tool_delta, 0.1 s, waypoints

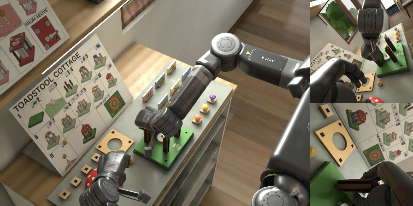R -14 1081 810, 25 90 37, -85 2 53, 2, tips 16 37 124, 24 54 126, 7 54 126, -10 42 57, -22 41 52. L -96 972 573, 4 95 31, -12 31 -94, 30, tips 14 -24 124, 24 -69 125, 6 -69 125, -10 -40 66, -21 -39 59. Base. Camera 2014, 0 76 65, 100 0 0

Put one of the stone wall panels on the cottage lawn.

R501500502500500500498t502508498i498495498m499495498r500500500l501499501 L500501499500500500499t500500500i500501500m500500500r500500500l501500499 B499500500
